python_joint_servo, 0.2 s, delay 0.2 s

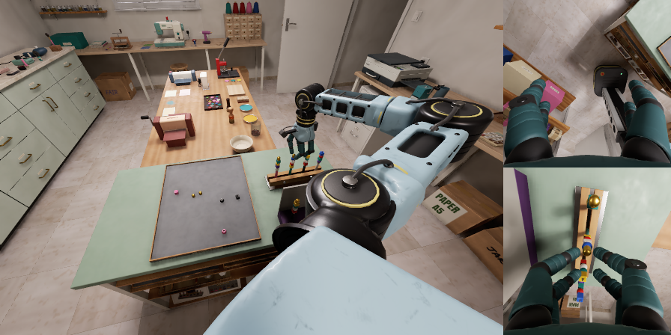R joints 77 117 -87 103 -88 81 -160, 257 -599 159, -2 -3 -100, 84 -55 0, 17, tips 18 -17 131, 19 16 131, -19 17 131, -19 -17 131. L joints 123 70 -96 109 -71 110 -49, 402 318 359, 0 0 -100, 0 -100 0, 112, tips 19 66 131, 19 -66 131, -19 -66 131, -19 66 131. Torso joints 738. Base. Head -54 46. Camera 99 -66 619, 40 -57 -72, -81 -58 0
right.servo_j([1.351, 2.038, -1.523, 1.802, -1.543, 1.412, -2.797])
right.gripper.move(0.017)
right.move_thumb(0.018, -0.017, 0.131)
right.move_index(0.019, 0.016, 0.131)
right.move_middle(-0.019, 0.017, 0.131)
right.move_ring(-0.019, -0.017, 0.131)
left.servo_j([2.143, 1.230, -1.674, 1.901, -1.237, 1.919, -0.851])
left.gripper.move(0.112)
left.move_thumb(0.019, 0.066, 0.131)
left.move_index(0.019, -0.066, 0.131)
left.move_middle(-0.019, -0.066, 0.131)
left.move_ring(-0.019, 0.066, 0.131)
torso.move(0.738)
base.move(0.000, 0.000, 0.000)
head.move(-0.950, 0.801)

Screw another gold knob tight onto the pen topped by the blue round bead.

right.servo_j([1.377, 2.031, -1.538, 1.793, -1.550, 1.427, -2.848])
right.gripper.move(0.014)
right.move_thumb(0.018, -0.014, 0.131)
right.move_index(0.019, 0.014, 0.131)
right.move_middle(-0.019, 0.015, 0.131)
right.move_ring(-0.019, -0.015, 0.131)
